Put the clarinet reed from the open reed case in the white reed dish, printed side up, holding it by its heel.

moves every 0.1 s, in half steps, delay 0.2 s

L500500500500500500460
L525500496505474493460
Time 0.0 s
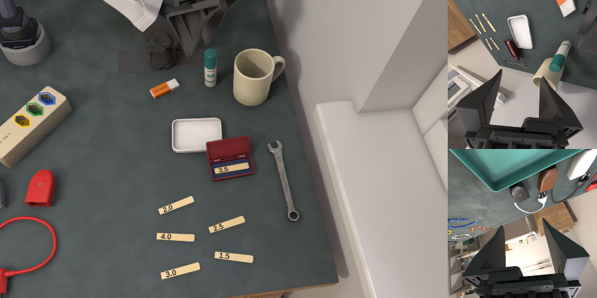C561 R330650326513576436599485502075 L490642380522582447540542581075

L564498487511434481460
L588490457512408466469
L595484419510400455500
L589488394510404453500
L576498381512412453500
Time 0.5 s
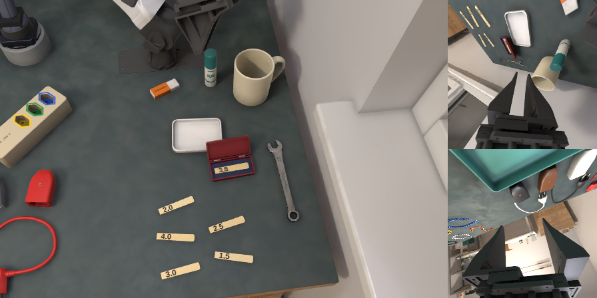C561 R330650326513576436599485502075 L492642375534584458531532589020

L567504384516422455500
L557502388514432454500
L550504395512440453500
L543520403517444459500
L534538410520452462500
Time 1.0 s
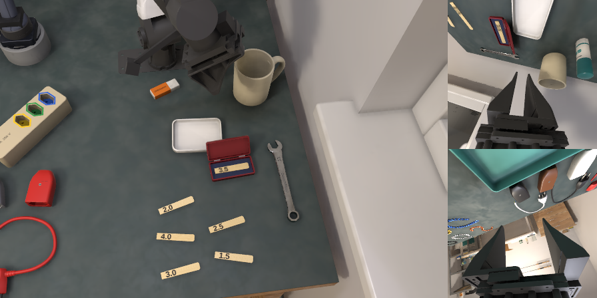C561 R330650326513576436599485502075 L498647356558581491504508600020

L528554415518458468500
L522564425514470473500
L516568438507482481500
L509562457
L503552467494496492500
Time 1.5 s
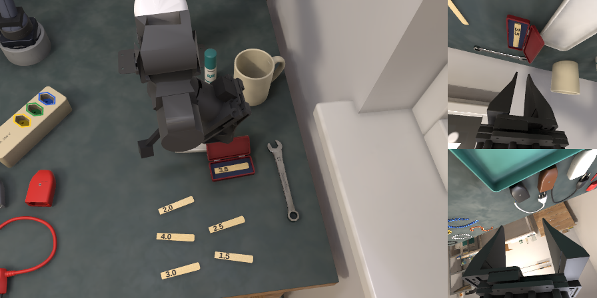C561 R330650326513576436599485502075 L502659341568571516484493598020

L501540473492498493500
L499534485
L498530495499500496500
hold
hold
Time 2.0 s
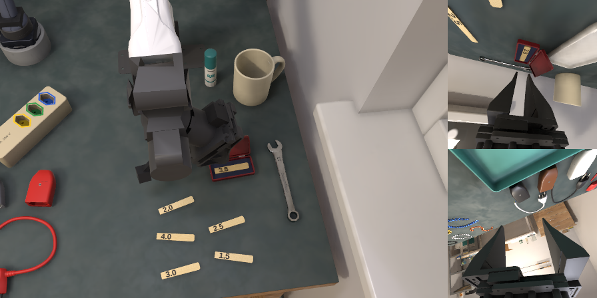C561 R330650326513576436599485502075 L503665339569570517483493598020

hold
L498518495
L501530496501500503500
L504544495502502507500
L506556496503502510500
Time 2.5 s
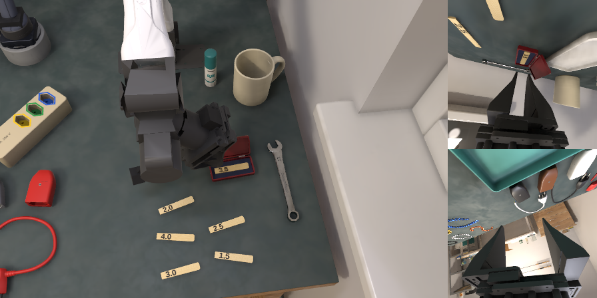C561 R330650326513576436599485502075 L503665338569570517483494598020

L504564499507502511500
L505564504
L502558505
L500550506504500506500
L501544504
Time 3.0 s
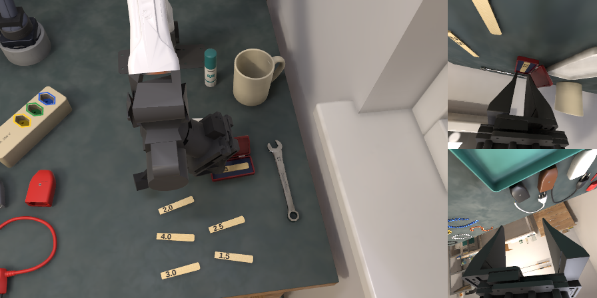C561 R330650326513576436599485502075 L504672338567572518483491598020

L499538504504500506500
L499534508
L499530508505500504500
hold
L499524508505500504500
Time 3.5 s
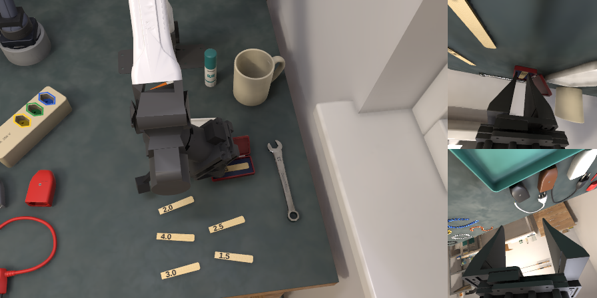C561 R330650326513576436599485502075 L504675338567572518483491598020

hold
L499522508505500504490
hold
hold
hold
L499518508
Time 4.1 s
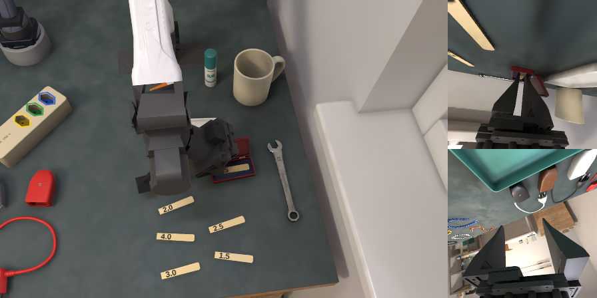C561 R330650326513576436599485502075 L504676338567572518483491598011

L497496514507500505500
L496468522509500503500
L493432527510500501500
L488398534507502498500
L477380541498504493500
L463384557492508487500
L440420579490514486500
L427466591494516487500
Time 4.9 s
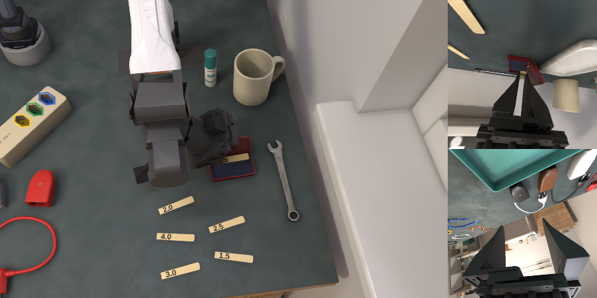C561 R330650326513576436599485502075 L502666342567572519484488598011

L427514593496512492500
L438544573499508497500
L455554543
L469554523497500503500
L480548510497498503500
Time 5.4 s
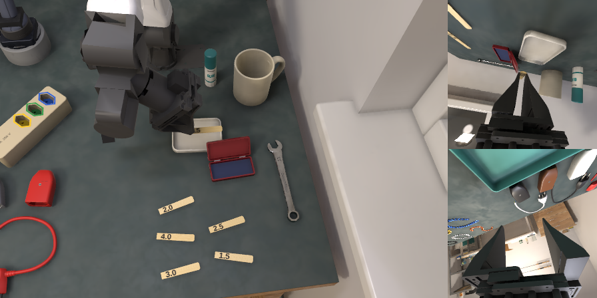C561 R330650326513576436599485502075 L489663354572569508496492600011

L485540505501498504500
L489534502
hold
L491520501
hold
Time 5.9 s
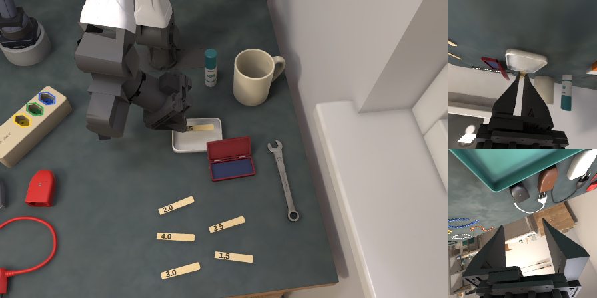C561 R330650326513576436599485502075 L487668357572569509496491599011

L493518502
L499526502499496502500
L504536499499494502500
L508542501499492502500
L508544501501492503500
L508540501
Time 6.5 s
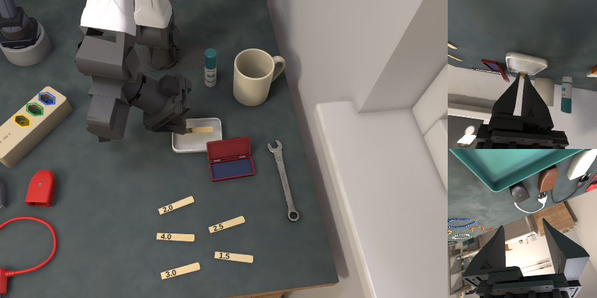C561 R330650326513576436599485502075 L487670357572569509496491599011

L505536504
L504532508501496503500
L503526510504496501500
L501522509
hold
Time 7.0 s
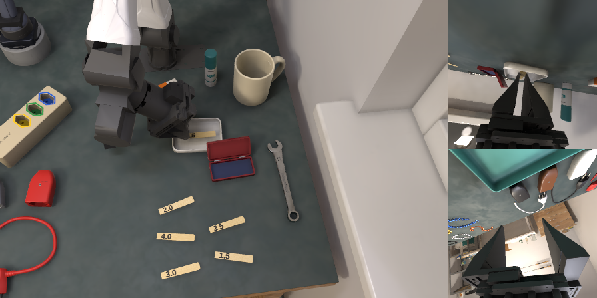C561 R330650326513576436599485502075 L488674357572569511493491599011

hold
L500518506503496503508
hold
hold
hold
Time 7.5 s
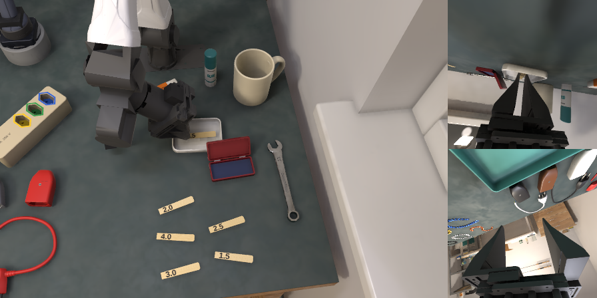C561 R330650326513576436599485502075 L488675357572569511493491599019

L501498515508496503500
L502466530515496501500
L502422541516496502500
L500376547516496502500
L496354528503498503515
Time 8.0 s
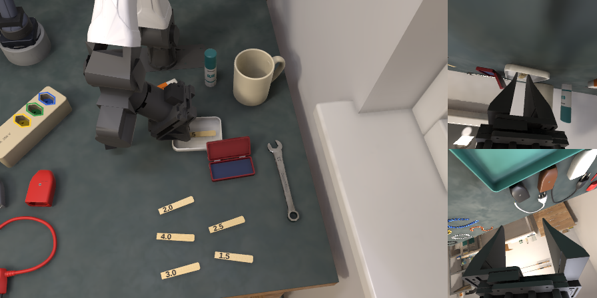C561 R330650326513576436599485502075 L489674359572568513493488599019

L492368510490498503500
L490406505490498503500
L492448510495498502500
hold
hold
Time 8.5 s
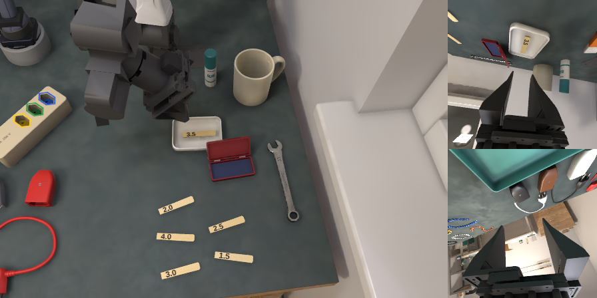C561 R330650326513576436599485502075 L488655360571569511493491599034

hold
hold
hold
hold
hold
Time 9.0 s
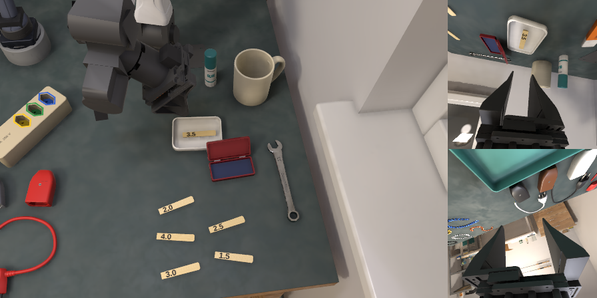C561 R330650326513576436599485502075 L488654361572569512493490599034

hold
hold
hold
hold
hold
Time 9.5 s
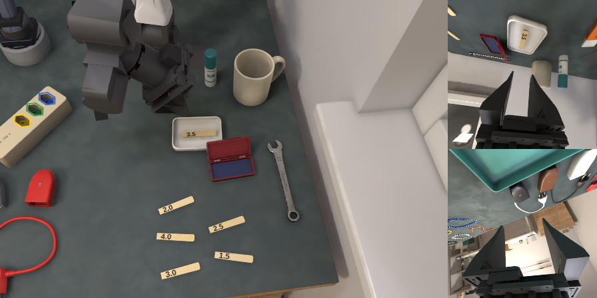C561 R330650326513576436599485502075 L488654361572569512493490599034

done
